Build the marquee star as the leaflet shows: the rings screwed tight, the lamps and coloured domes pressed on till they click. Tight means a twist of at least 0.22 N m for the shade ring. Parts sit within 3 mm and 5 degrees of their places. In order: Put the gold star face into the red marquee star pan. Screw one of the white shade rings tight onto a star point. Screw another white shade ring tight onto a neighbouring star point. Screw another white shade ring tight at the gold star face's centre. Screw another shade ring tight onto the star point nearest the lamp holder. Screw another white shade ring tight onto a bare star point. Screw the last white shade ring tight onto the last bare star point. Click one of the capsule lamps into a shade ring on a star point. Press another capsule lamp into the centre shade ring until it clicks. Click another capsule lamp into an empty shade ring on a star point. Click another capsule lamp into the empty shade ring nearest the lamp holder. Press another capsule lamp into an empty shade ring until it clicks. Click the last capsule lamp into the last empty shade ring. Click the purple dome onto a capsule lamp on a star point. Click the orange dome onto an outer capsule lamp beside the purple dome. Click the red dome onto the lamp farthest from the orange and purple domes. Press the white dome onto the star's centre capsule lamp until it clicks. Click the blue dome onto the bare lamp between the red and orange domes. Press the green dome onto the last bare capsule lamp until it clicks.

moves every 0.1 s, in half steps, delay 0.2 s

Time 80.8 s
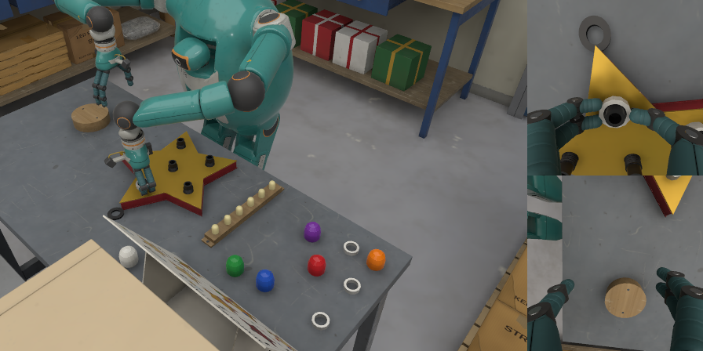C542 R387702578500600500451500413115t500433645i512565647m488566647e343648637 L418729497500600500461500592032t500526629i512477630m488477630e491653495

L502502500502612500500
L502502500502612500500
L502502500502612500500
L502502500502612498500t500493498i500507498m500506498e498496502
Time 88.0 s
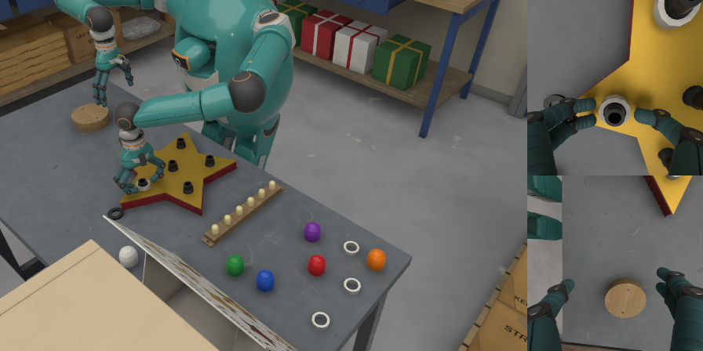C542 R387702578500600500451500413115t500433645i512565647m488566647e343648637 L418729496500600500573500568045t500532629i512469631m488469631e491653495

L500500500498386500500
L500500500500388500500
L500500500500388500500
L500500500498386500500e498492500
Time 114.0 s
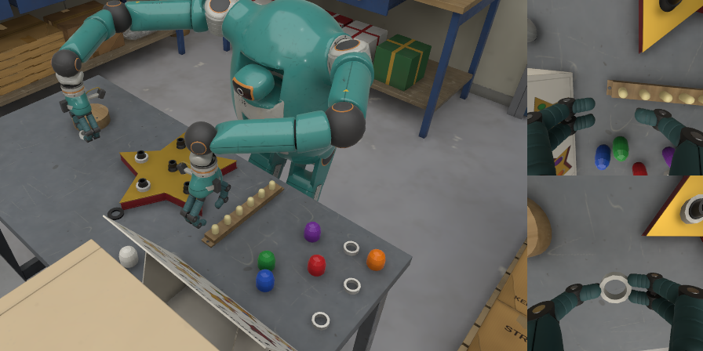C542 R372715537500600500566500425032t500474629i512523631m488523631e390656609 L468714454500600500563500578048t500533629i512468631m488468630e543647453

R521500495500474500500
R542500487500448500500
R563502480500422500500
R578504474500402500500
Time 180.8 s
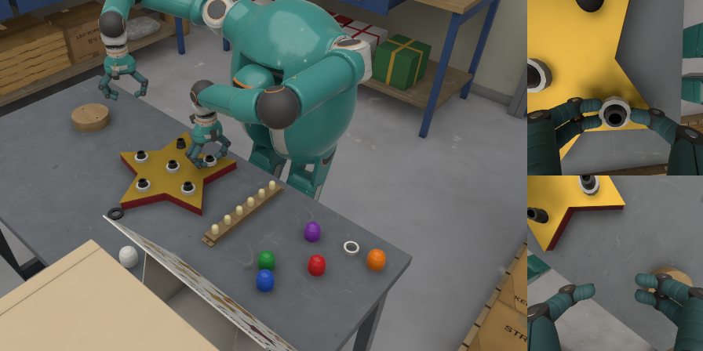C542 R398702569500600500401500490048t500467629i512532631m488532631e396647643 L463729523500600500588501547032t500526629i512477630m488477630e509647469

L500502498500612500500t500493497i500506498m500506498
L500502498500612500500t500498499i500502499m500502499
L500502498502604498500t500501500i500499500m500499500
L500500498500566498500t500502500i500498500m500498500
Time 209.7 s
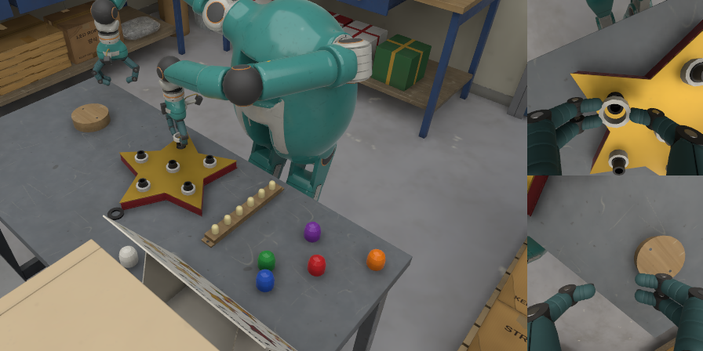C542 R388702590500600500401500490048t500467629i512532631m488532631e411628659 L439724544500600500541500409031t500525630i512477631m488477631e490647492

L500518498500546500500
L498506498502586500500
L500504498500608500500
L500504498500614500500
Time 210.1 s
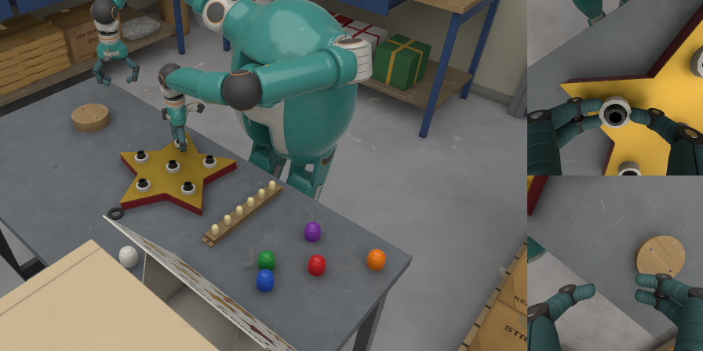C542 R388702590500600500401500490048t500467629i512532631m488532631e411628659 L439729544500600500519500402031t500526630i512477630m488477630e489650492

L500504498500614498500
L500504498500612498500
L500504498500612500500
L500504498500614500500
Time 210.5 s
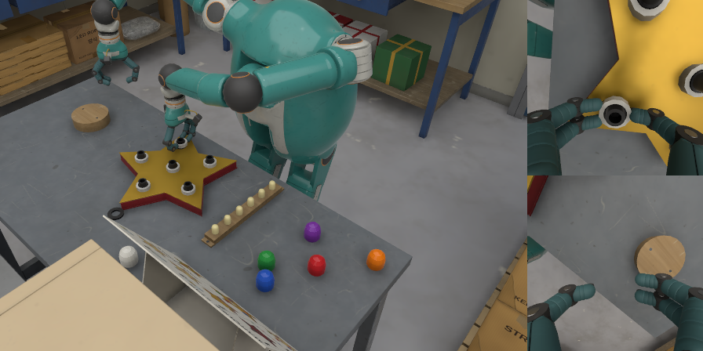C542 R388702590500600500401500490048t500467629i512532631m488532631e411628659 L439729544500600500441500419031t500526630i512477630m488477630e489651492

L500504498500614500500
L500502498500614498500
L500502498500614498500
L500502498500612500500
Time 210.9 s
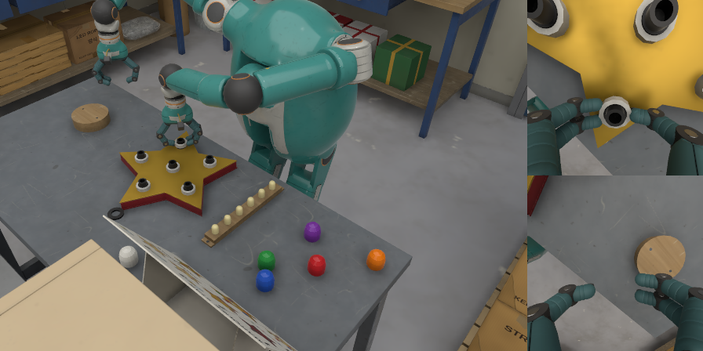C542 R388702590500600500401500490048t500467629i512532631m488532631e411628659 L439729544500600500401500489031t500526630i512477630m488477630e490652491

L500502498502612500500
L500502498502614498500
L498502498500614498500
L498502498500612500500
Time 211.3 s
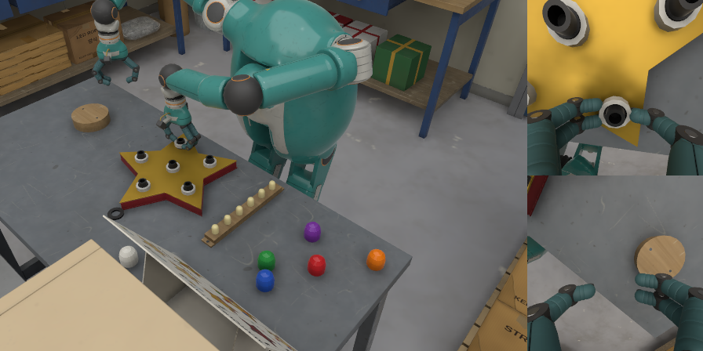C542 R388702590500600500401500490048t500467629i512532631m488532631e411628659 L439729544500600500424500565031t500526630i512477630m488477630e490653491

L500502498500612500500
L498502498500612500500
L498502498500612498500
L498502498502612498500
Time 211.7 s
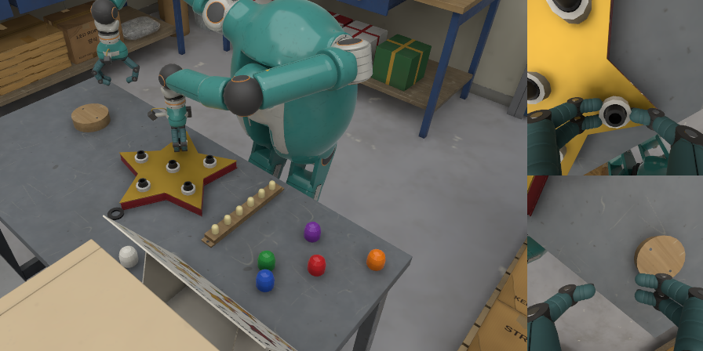C542 R388702590500600500401500490048t500467629i512532631m488532631e411628659 L439729544500600500498500600031t500526630i512477630m488477630e490653491

L498502498502614500500
L498502498502612500500
L500502498500612500500
L500502500500612498500
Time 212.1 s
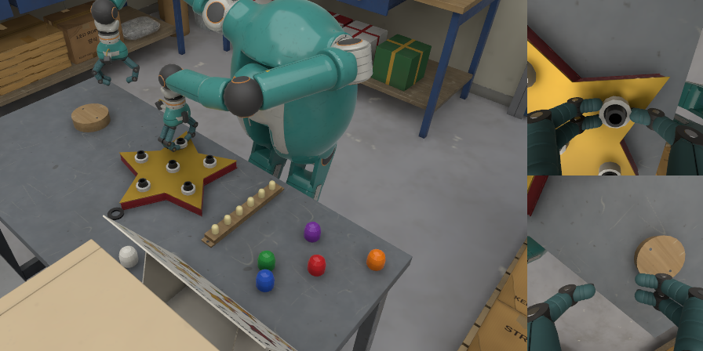C542 R388702590500600500401500490048t500467629i512532631m488532631e411628659 L439729544500600500573500569031t500526630i512477630m488478630e490654491

L500502500500612498500
L500502498502612498500t500493497i500507497m500506498
L500502498502612498500t500497499i500502499m500502499
L500502500500604498500t500501500i500499500m500499500
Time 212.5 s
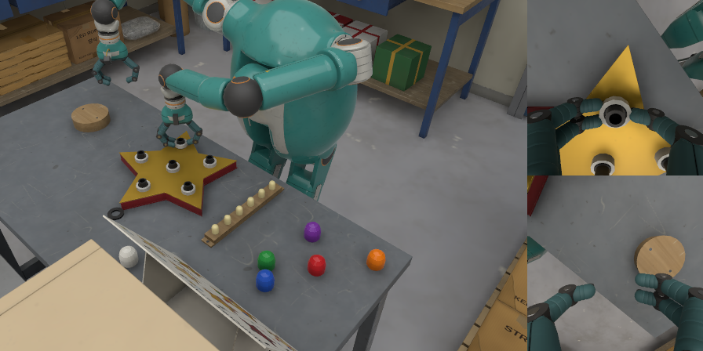C542 R388702590500600500401500490048t500467629i512532631m488532631e411628659 L439729544500600500600500493031t500526630i512477630m488477630e490654491

L500502500500566500500t500502500i500498500m500498500
L498502500500526500500t500504500i500497500m500497500
Lt500504500i500495500m500495500
L500500500t500505500i500494500m500494500
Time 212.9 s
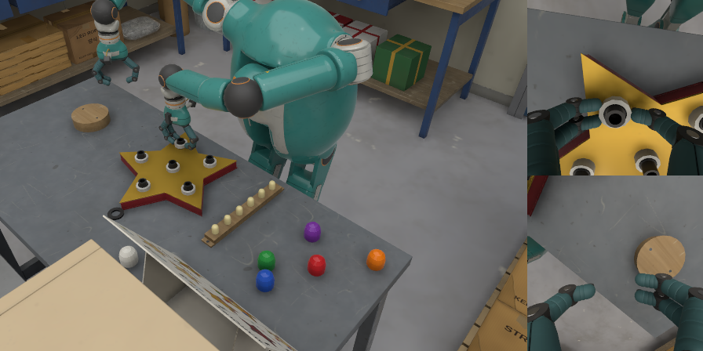C542 R388702590500600500401500490048t500467629i512532631m488532631e411628659 L439729544500600500578500438035t500528630i512475630m488476630e490654491

Lt500502500i500496500
L500498500500496500500
L500500500500462500500
L500500500500418500500
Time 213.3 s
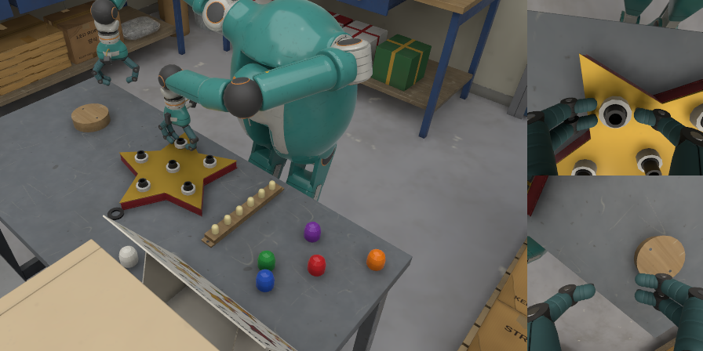C542 R388702590500600500401500490048t500467629i512532631m488532631e411628659 L439730544500600500578500437045t500532630i512470630m488470630e490654491

L500500500500394500500
L500498500498388502500
L500500500498386502500
L500500500500388502500
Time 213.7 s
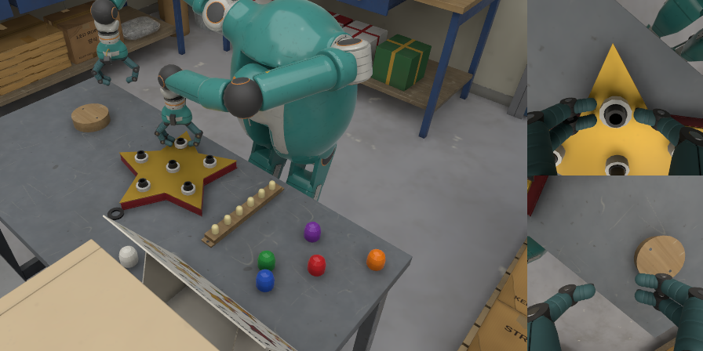C542 R388702590500600500401500490048t500467629i512532631m488532631e411628659 L439729544500600500600500492045t500532630i512470630m488470630e490654491

L500500498500388500500e500492500
L500498498500388500500
L500500500498388500500
L500502500498386500500
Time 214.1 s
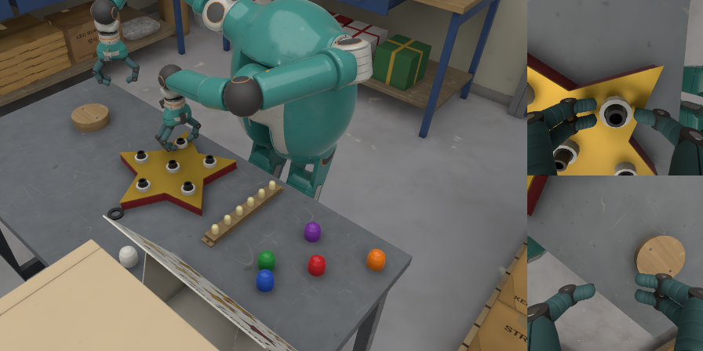C542 R388702590500600500401500490048t500467629i512532631m488532631e411628659 L439729544500600500573500569045t500532630i512470630m488470630e490654491

L500500500498386502500
L500498500500388502500
L500498500500388502500
L500500500500388500500
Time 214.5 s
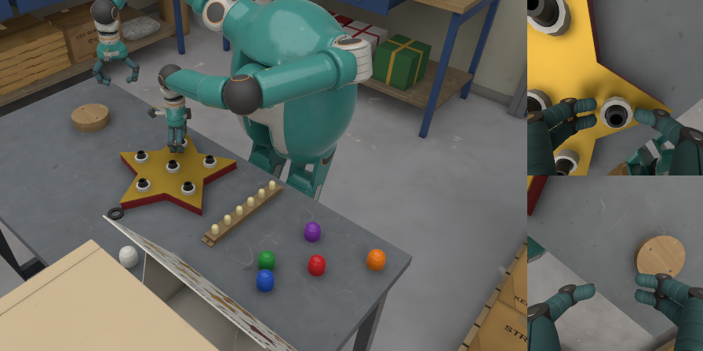C542 R388702590500600500401500490048t500467629i512532631m488532631e411628659 L439729544500600499498501600045t500532630i512470630m488470630e490653491

L502500500498388500500
L502500502498386500500
L500500502498386502500
L498500500500388502500i500502500m500502500
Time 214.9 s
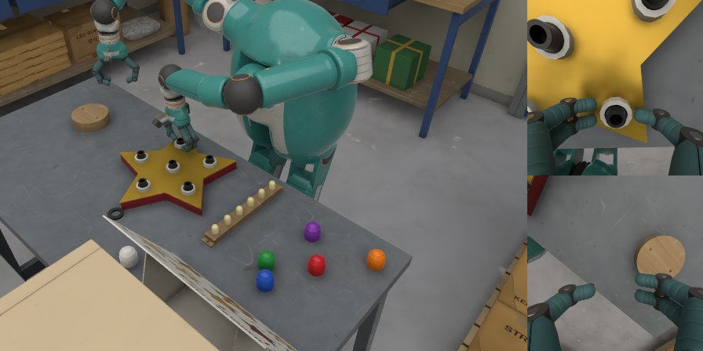C542 R388702590500600500401500490048t500467629i512532631m488532631e411628659 L439729544500600500424500565045t500532630i512470630m488470630e490652491

L500498500500388500500t500497500i500505500m500505500
L500498500500388500500
L500498500498388500500t500493500i500505500m500505500
L500500500498388500500t500495500i500505500m500505500
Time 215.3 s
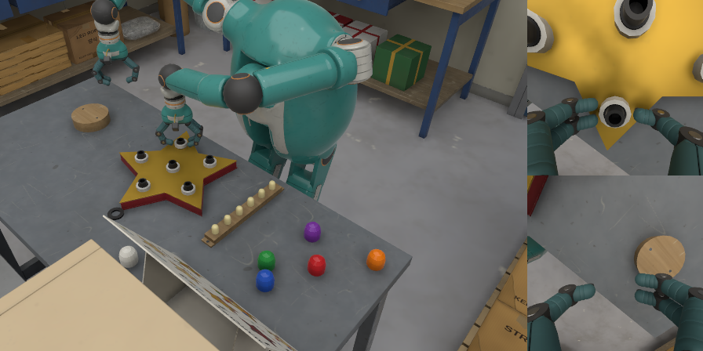C542 R388702590500600500401500490048t500467629i512532631m488532631e411628659 L439729544500600500401500488041t500530630i512472630m488472630e490652491

L500500500498386502500i500505500m500505500
L500500500500392502500t500501499i500501500m500501500
L500500500500462500500t500497498i500503499m500503499
L500502500500550498500t500493496i500506497m500505497
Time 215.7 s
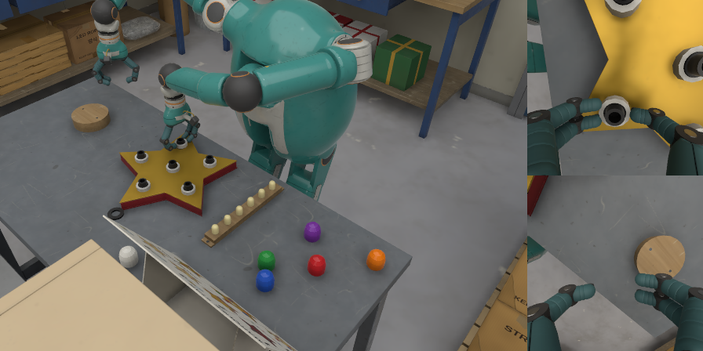C542 R388702590500600500401500490048t500467629i512532631m488532631e411628659 L439729544500600499442499418034t500527630i512476631m488476631e489651492

L500502500500600498500t500491496i500508497m500507497
L500500498502612500500i500507497
L500500498502614500500t500490497i500509497m500508498
L500500498500614500500
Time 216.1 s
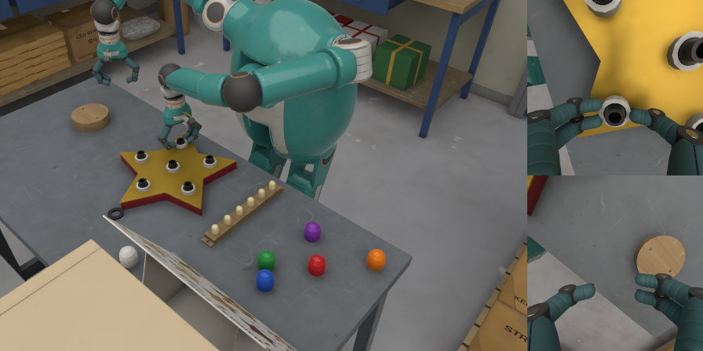C542 R388702590500600500401500490048t500467629i512532631m488532631e411628659 L439729544500600500417500444032t500526629i512477630m488477630e489651492

L500500498500612498500m500508497
L500502498500612498500
L500502498502612500500
L500502498502612500500
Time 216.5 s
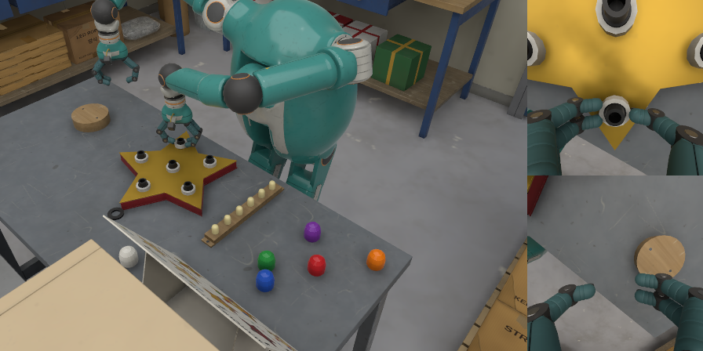C542 R388702590500600500401500490048t500467629i512532631m488532631e411628659 L439729544500600500403500524032t500526629i512477631m488477631e489652491

L500502498500612498500
L500502498500614498500
L498502498500614498500
L498502498502614500500
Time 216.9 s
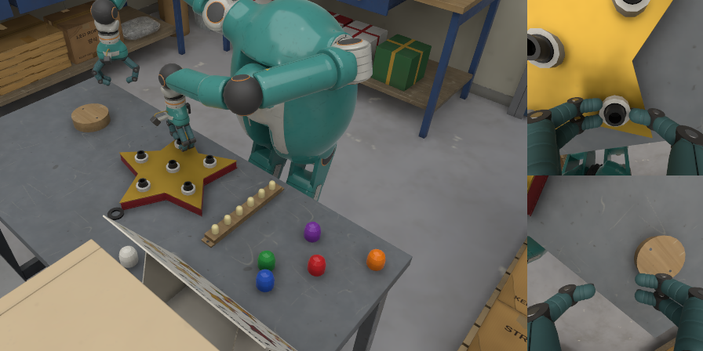C542 R388702590500600500401500490048t500467629i512532631m488532631e411628659 L439729544500600500452500588031t500526629i512477631m488477631e490653491

L498502498502612500500
L498502498500612500500
L498502498500612498500
L498502498500614498500
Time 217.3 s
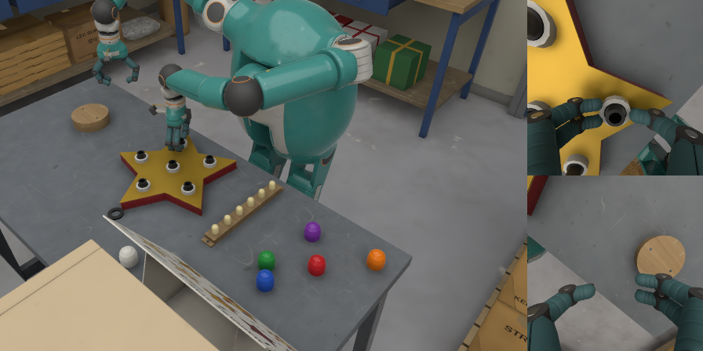C542 R388702590500600500401500490048t500467629i512532631m488532631e411628659 L439729544500600500534500594031t500526629i512477630m488477630e490653491

L498502498500614500500
L500502498500612500500
L498502498502612500500
L498502500502612498500t500492497i500507497m500507497
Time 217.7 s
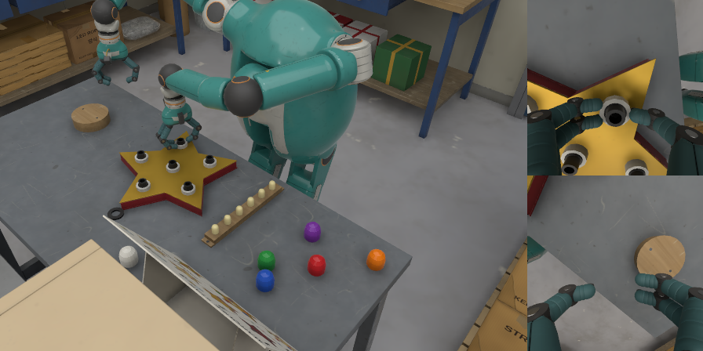C542 R388702590500600500401500490048t500467629i512532631m488532631e411628659 L439729544500600500592500538031t500526629i512477630m488477630e490654491

L500502500500614498500t500497499i500503499m500503499
L500502500500610500500t500501500i500499500m500499500
L500502500500576500500t500502500i500498500m500498500
L500500500500532500500t500503500i500497500m500496500
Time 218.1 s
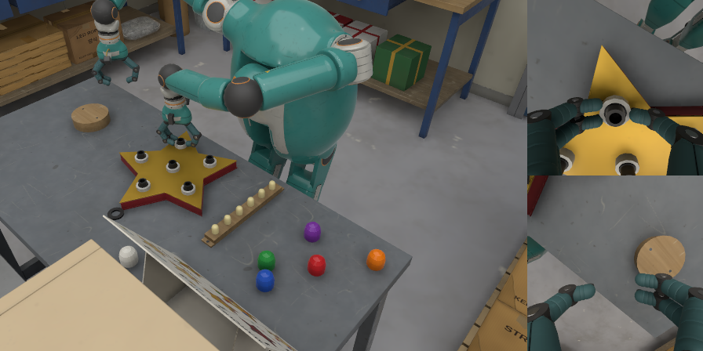C542 R388702590500600500401500490048t500467629i512532631m488532631e411628659 L439729544500600500590500457032t500526629i512477630m488477630e490654491

L500500500t500504500i500496500m500496500
Lt500505500i500494500m500494500
Lt500503500
L500500500500498500500i500497500
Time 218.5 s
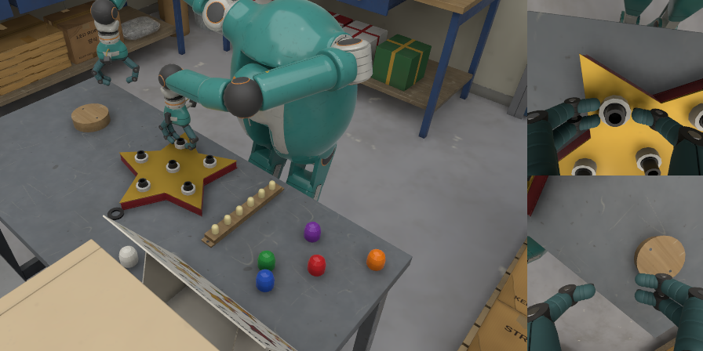C542 R388702590500600500401500490048t500467629i512532631m488532631e411628659 L439729544500600500578500437039t500530629i512473631m488474631e490654491

L500500500500466500500
L500500500500422500500
L500500500500396500500
L498500500500388502500
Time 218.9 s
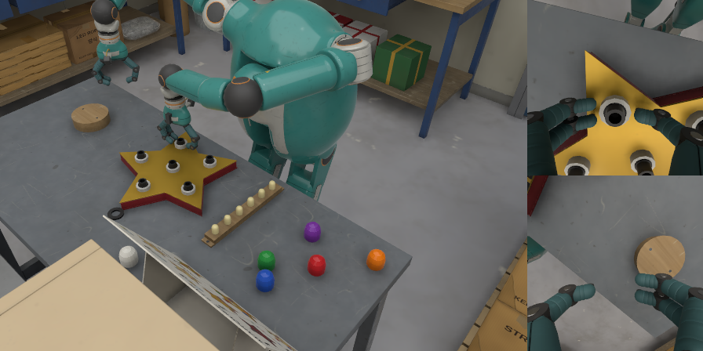C542 R388702590500600500401500490048t500467629i512532631m488532631e411628659 L439729544500600500588500452045t500532629i512469631m488470631e490654491

L498500500498386502500
L500500500498388500500
L502500500500388500500
L500500500500388502500e500492498
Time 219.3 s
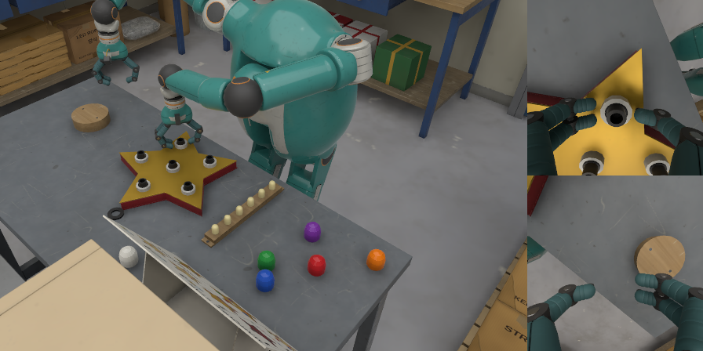C542 R388702590500600500401500490048t500467629i512532631m488532631e411628659 L439729544500600500595500532045t500532629i512469631m488470631e490654491

L500500500498386502500
L500500498498386500500
L500500500500388500500
L500500500500388500500
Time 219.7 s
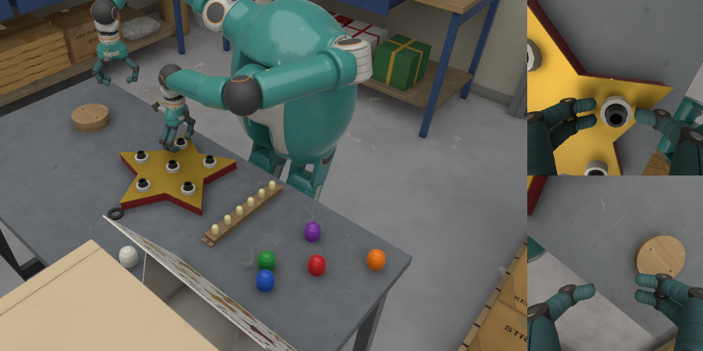C542 R388702590500600500401500490048t500467629i512532631m488532631e411628659 L439729544500600500540500592045t500532629i512469631m488470631e490653491

L502500500500388502500
L500500500498386502500
L500500500498388500500
L500500500500388500500
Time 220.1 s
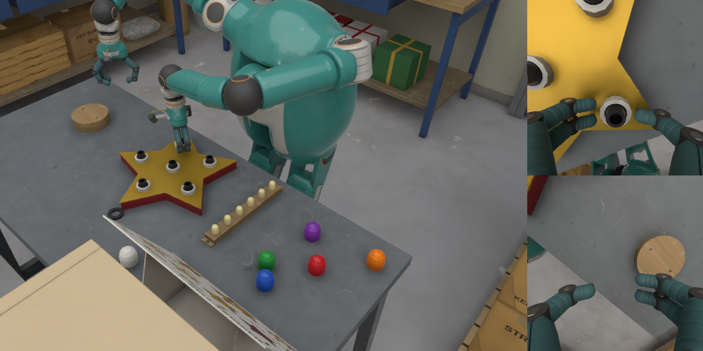C542 R388702590500600500401500490048t500467629i512532631m488532631e411628659 L439729544500600500459500591045t500532629i512469631m488470631e490653491

L500500500500388500500
L500500500498388500500i500502500m500502500
L500500502498386500500t500497500i500505500m500505500
L500500500498386502500
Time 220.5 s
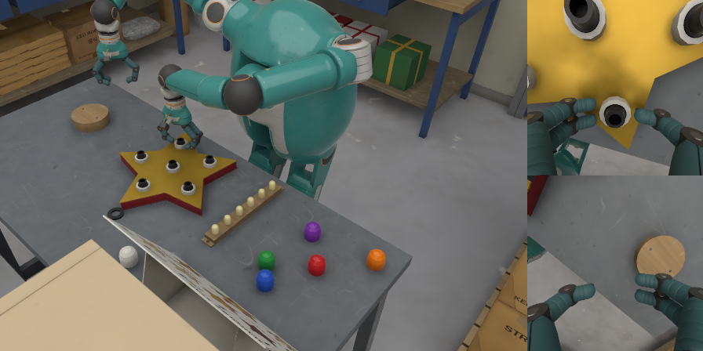C542 R388702590500600500401500490048t500467629i512532631m488532631e411628659 L439729544500600500405500531045t500532629i512469631m488470631e490653491

L500500500498388502500t500493500i500505500m500505500
L500500500500388500500i500505500m500505500
L500500500500388500500i500505500m500505500
L500500500500390500500t500502500i500505500m500501500
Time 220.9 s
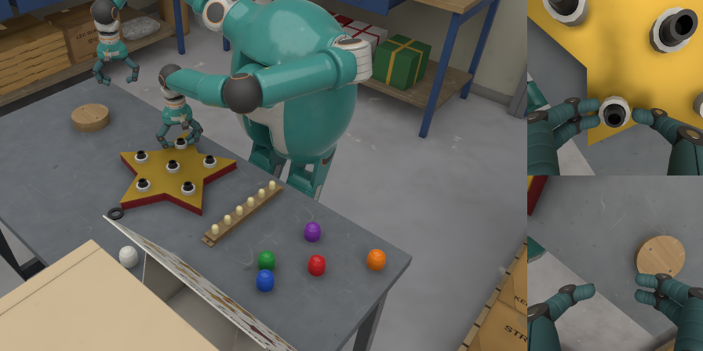C542 R388702590500600500401500490048t500467629i512532631m488532631e411628659 L439729544500600500413500450036t500528629i512474631m488475631e489652492

L500500500500454500500t500500499i500501499m500502499
L500502498500542500500t500495497i500504498m500504498
L500502498500596500500t500492496i500505497m500506497
L500500498500612500500t500494498i500505498m500505498
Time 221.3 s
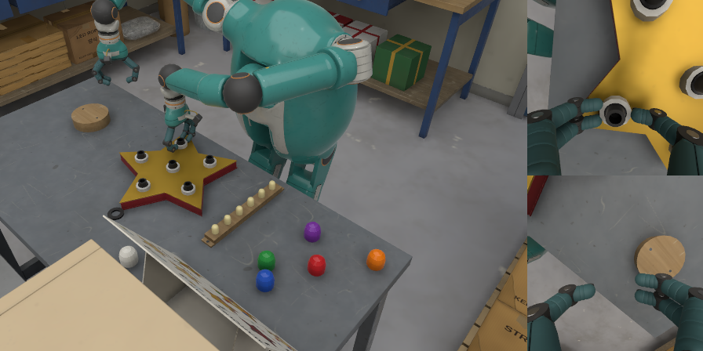C542 R388702590500600500401500490048t500467629i512532631m488532631e411628659 L439729544500600500447500415034t500528629i512477631m488476631e489652491

L500500500500614500500t500494498i500505498m500506498
L500500500502612500500t500493498i500506498m500507498
L500500498502612498500t500492497i500507497m500507497
L500500498500612498500
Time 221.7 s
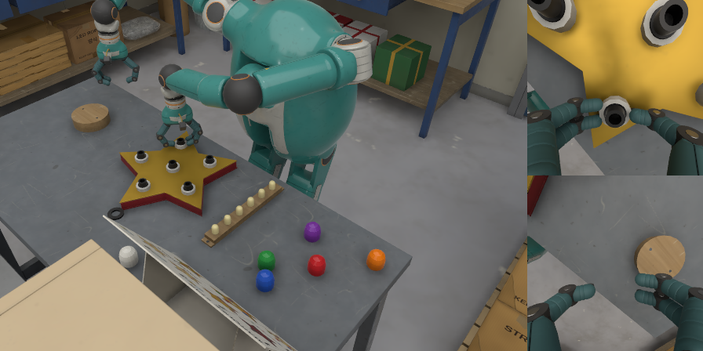C542 R388702590500600500401500490048t500467629i512532631m488532631e411628659 L439729544500600499402500481032t500526629i512477630m488477630e489652491

L500500498500614500500t500490497i500509497m500509497
L500500498502614500500
L500500498502612498500
L498500498500612498500
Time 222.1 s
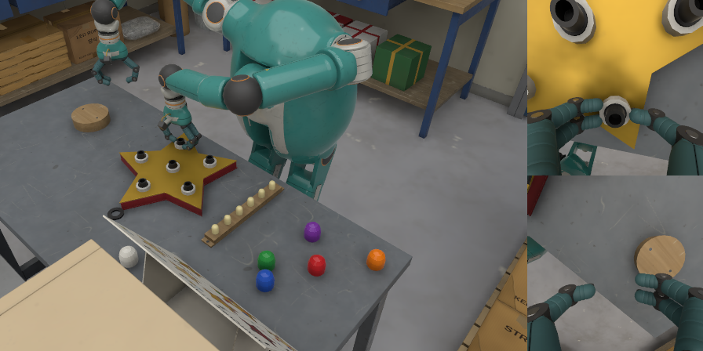C542 R388702590500600500401500490048t500467629i512532631m488532631e411628659 L439729544500600500420500560031t500526629i512478630m488477631e490653491

L498502500500614500500
L500502500502612500500
L500502498502612498500
L500502500500614498500
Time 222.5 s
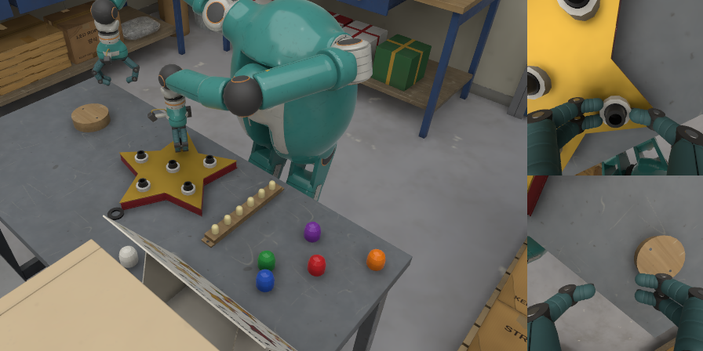C542 R388702590500600500401500490048t500467629i512532631m488532631e411628659 L439729544500600500491500600031t500526629i512478631m488477631e490653491

L500502500500614500500
L500502500502614500500
L500502498502612498500
L500502498500612498500
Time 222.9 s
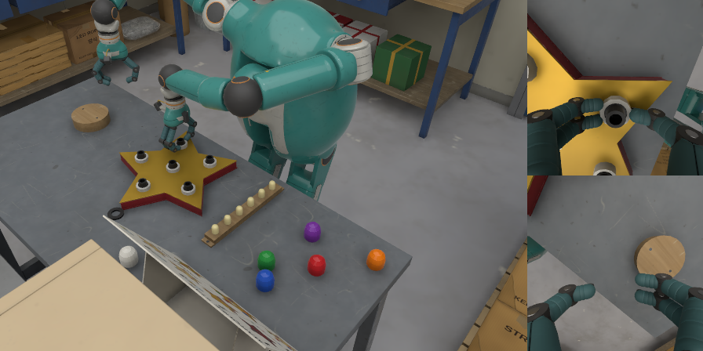C542 R388702590500600500401500490048t500467629i512532631m488532631e411628659 L439729544500600500568500574031t500526629i512478631m488477631e490654491

L500502500500612500500
L500502498500614500500t500491496i500507497
L500502498502614498500t500496499i500503499m500504499
L500502498500612498500t500501500i500499500m500499500
